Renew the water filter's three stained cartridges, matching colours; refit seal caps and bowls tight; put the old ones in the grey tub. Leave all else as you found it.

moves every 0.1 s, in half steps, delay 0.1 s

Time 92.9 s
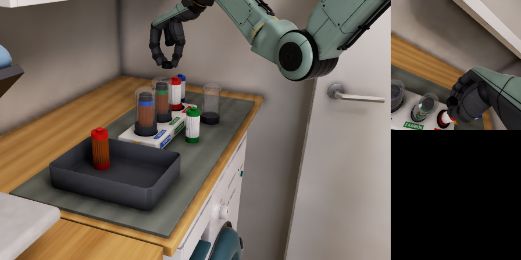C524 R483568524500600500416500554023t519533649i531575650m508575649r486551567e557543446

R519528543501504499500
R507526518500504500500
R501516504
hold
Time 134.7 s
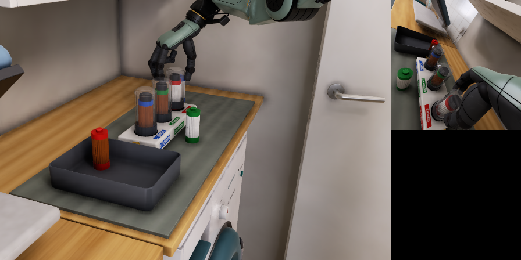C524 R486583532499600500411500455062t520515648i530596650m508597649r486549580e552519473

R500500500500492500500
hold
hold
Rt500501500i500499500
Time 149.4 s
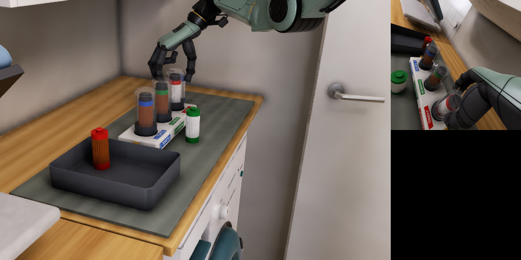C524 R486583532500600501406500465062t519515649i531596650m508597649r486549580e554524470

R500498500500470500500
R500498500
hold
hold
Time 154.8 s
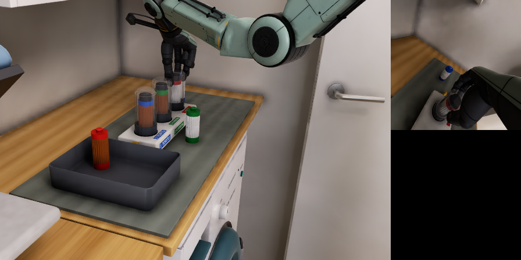C524 R487583532500600501543499590046t516521648i532586650m508587650r486552567e541536445

R496500499497510500500
R496500499497510500500t515543487i496477494m498477492
R496500499499510499500
R496500499499510499500t517543487
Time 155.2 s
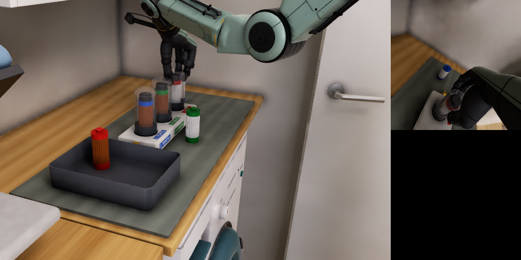C524 R487583532500600500549500587046t514522648i532586650m508588650r486552567e539534446

R497500497497510500500t519543486
R500500500500498500500
hold
R499500499t520544486
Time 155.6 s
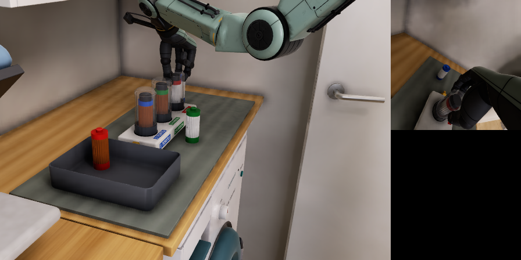C524 R487583532500600501549499587046t513521648i532586650m507587650r486552567e539534446

hold
hold
Rt511523496i498488498m500488497
Rt500501500i500500501m500499500
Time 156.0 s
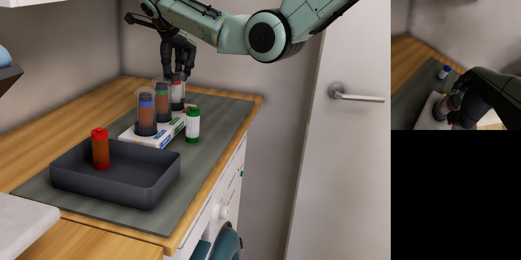C524 R487583532500600501548499588046t514521648i532586650m507587650r486552567e540535446

Rt500499500i500501500m500501500
R499500499
Rt502500500i500501500
Rt502500500i500501500m500500499
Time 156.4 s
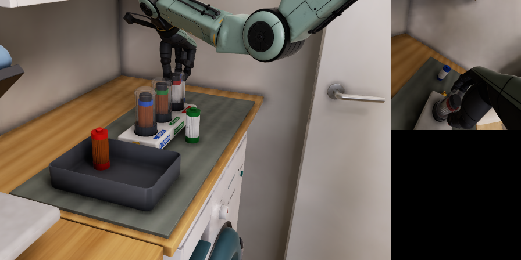C524 R486583532500600501550499587051t513519648i532588650m507590650r486552567e539534446

R500500500t502496500i499505500m500504500r500500501
Rt504494500i499508499m500508500r500498506
Rt504493500i499510499m501511500
Rt503496500m501507500r500499506
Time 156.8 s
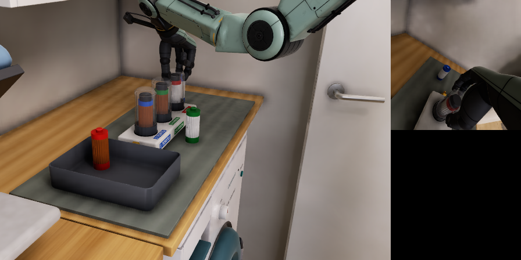C524 R486583532500600501550499587062t517514648i532595650m507596650r486550571e539534446

Rm501502500r500499506
Rt501500500m500499500r500499506
Rr500499504
hold
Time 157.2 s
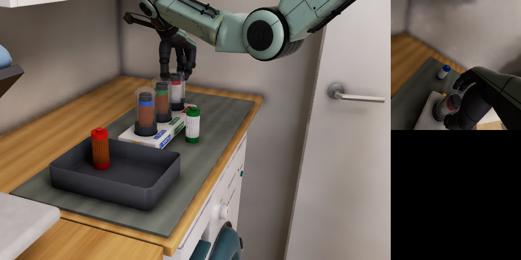C524 R486583532500600501550499587069t519512648i531600650m508600650r486549578e539534446

R500498500
hold
R500494500500496500500
R501490499500490500500
R501482499500482500500
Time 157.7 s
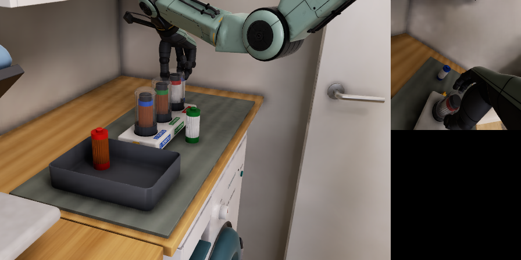C524 R486583532500600501549499587069t519512648i531600650m508600650r486548579e539534446

R500470500500472500500
R499458499500468500500
R500452497500470500500
R490456473500478500500
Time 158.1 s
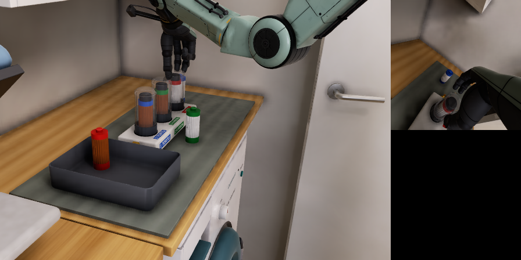C524 R486575532500600501529499596069t519512648i531600650m508600650r486548579e543538444

R478472435500490500500
R470488412
R469496410500500500500
R474500428
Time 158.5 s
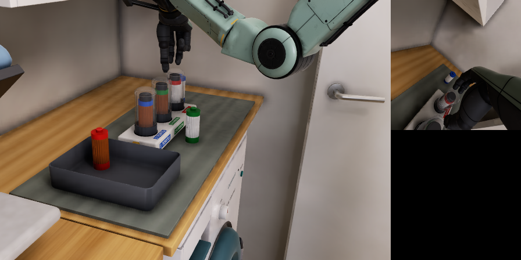C524 R482570520500600501522499598069t519512648i531600650m508600650r486548579e543541438

R484502452497500500500
R492502474
R497500491
hold
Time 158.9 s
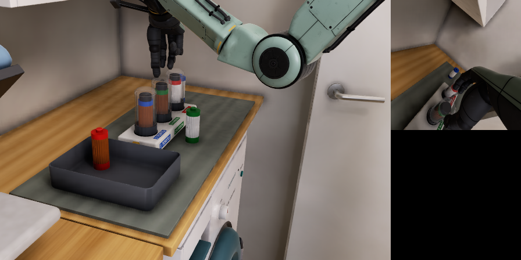C524 R478570509500600501522499598069t519512648i531600650m508600650r486548579e543543432

R499500499
hold
hold
R501508501500508500500t500501500i500499500
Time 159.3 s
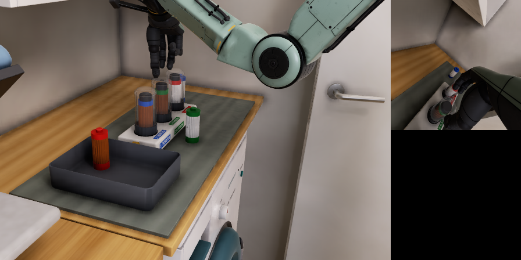C524 R478570508500600501522499598069t519512648i531600650m508600650r486548579e543543432

R501516501500516500500
R501524501500522500500
R500528500500528500500
R500530500499530499500
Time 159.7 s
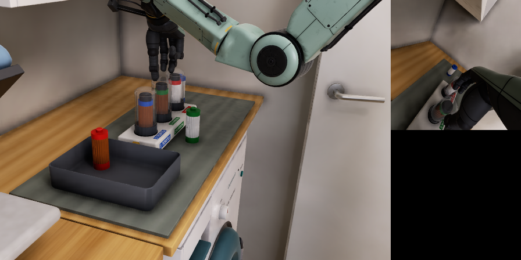C524 R479574509500600500535500594068t519513648i531599650m508600650r486548579e540541433

R500530500500528500500
R500528500500526500500
R500526500500524500500
R500518500500518500500
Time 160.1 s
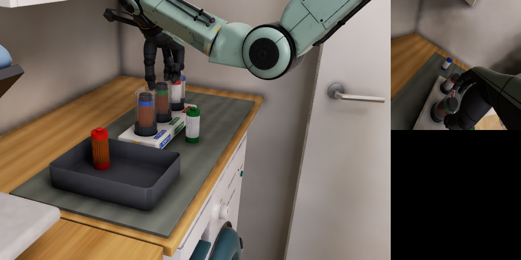C524 R478580508500600500552500586068t519513648i531599650m508600650r486548579e537539434

R500512500500512500500
R500506500500506500500
hold
hold
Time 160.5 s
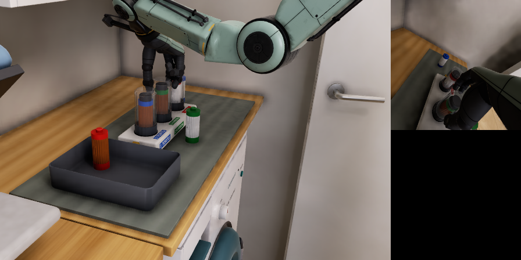C524 R478583509500600500560500580068t519513648i531599650m508600650r486548579e535537435

Rt500502500i500498500m500498500
Rt500505500i500495500m500495500
Rt500505500i500495500m500495500
Rt500505500i500495500m500495500
Rt500504500i500495500m500495500
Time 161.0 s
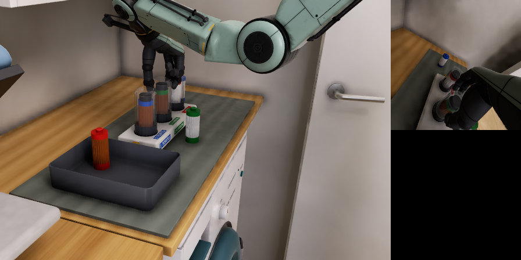C524 R478583509500600500560500580060t519517648i531595650m508596650r486548579e535537435

Rt500504500i500495500m500495500
Rt500499500i500496500m500495500
Rt500498500i500496500m500495500
Ri500496500m500500499
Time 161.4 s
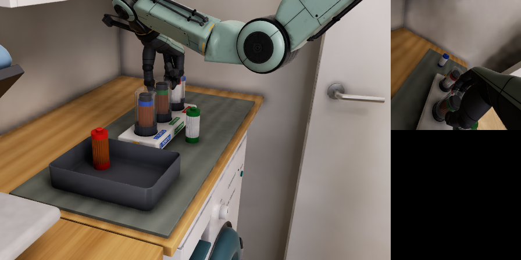C524 R478583508500600500560500580052t519519648i531589650m508590650r486548579e535537435

Ri500496500
R501500499t501509500i499498500m500495499
Rt502526496i498490498m500487497r500500497
Rt503540490i498482495m499481494
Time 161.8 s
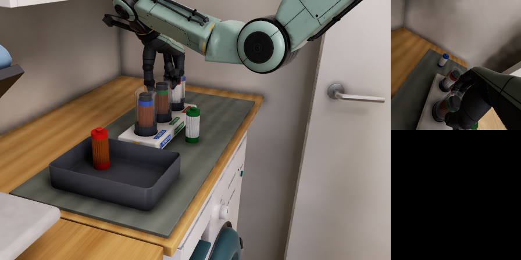C524 R479583509500600500560500580051t519518649i531587650m508589649r486548579e535537435

Rt503542487i498479494m499479493r500500496
R500500500500498500500t503543487i498478494m499477492r500500497
R500498500500486500500r500500497
R501498501500468500500r500501497
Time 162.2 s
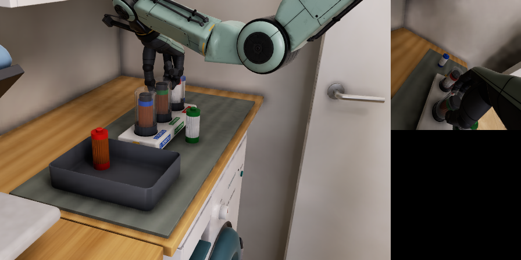C524 R478583509500600500559500580046t520521649i531586650m507588649r486549575e535537435

R500498500500446500500r500501497
R500498500500428500500
R499498501501420501500t497543486i497478494m501480493r500501497
R500498500501420501500
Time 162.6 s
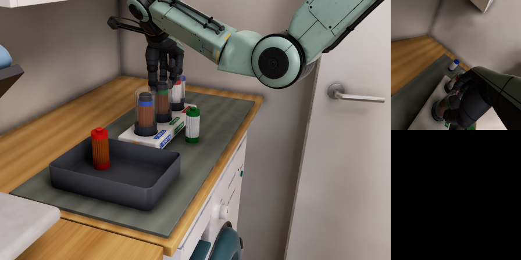C524 R479582508501600499519501598046t524521649i531586650m507586649r486550571e547546430

R500498500501424501500
R501500501501428501500t498543486m499479492r500501498
R504500501501430501500
R504500501500432503500
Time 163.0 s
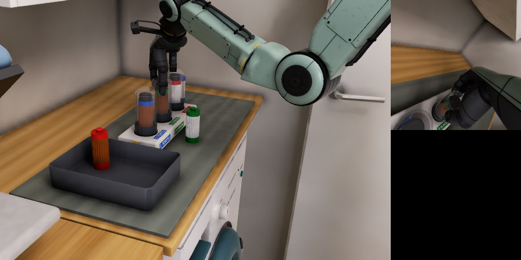C524 R478582508501600500469500595047t521520649i531585650m508587650r486551568e555550429

R506500503499432501500
R504500504499432501500
R504500504500434500500
R504500504500434500500
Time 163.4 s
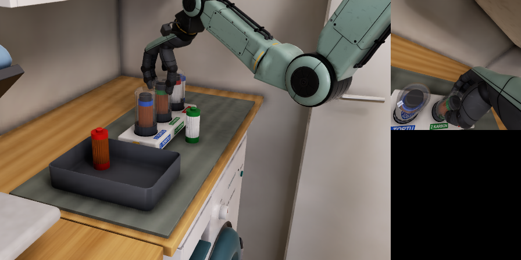C524 R478582508500600500426500567046t520520649i531585650m508587650r486551567e560551432

R506500506499432501500
R504500507499428501500
R504500507497426500500
R504500507497424500500
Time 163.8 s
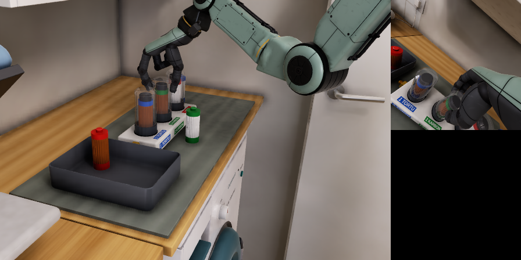C524 R478582508500600501402500520046t520521649i531585650m508587650r486551567e560547440

R503500509497422500500
R503500509500422500500
R501500510500426500500
R501500510499434499500t498542487m500478492
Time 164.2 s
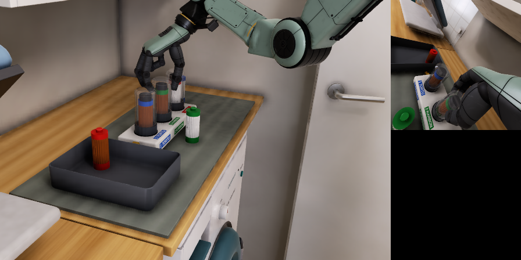C524 R478582507499600501407500463046t521521648i531586650m508587650r486551567e554537454

R500500508499440499500
R498500510499444499500
R498500510499452499500
R498500510501460499500
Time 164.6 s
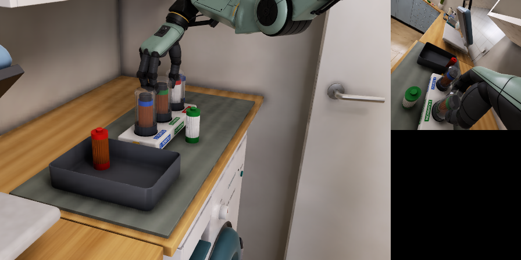C524 R479582507499600500435499424046t520521648i532586650m509588650r486551567e545523465

R498500510501474499500
hold
R497500508500498500500
hold
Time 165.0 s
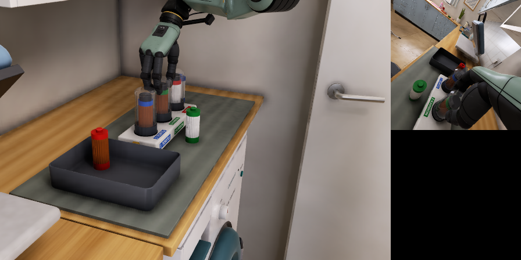C524 R479582508499600500451499413047t520521648i532586650m509588650r486551567e540514469

R499502504500500500500
hold
hold
hold
